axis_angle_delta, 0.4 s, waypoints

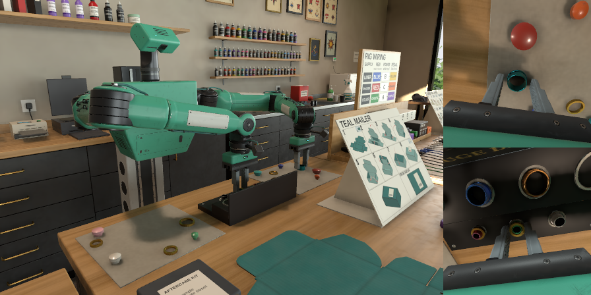R 521 60 900, -1 0 -100, 2 -100 0, 25. L 466 450 883, 0 0 -100, 2 -100 0, 45. Base. Camera 1181 -541 1250, -76 61 -24, 63 78 -2

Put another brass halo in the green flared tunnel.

right position: 0.1 0.0 -0.7; gripper: 1.7
left position: 0.0 0.0 0.0
base: 0.0 0.0 0.0
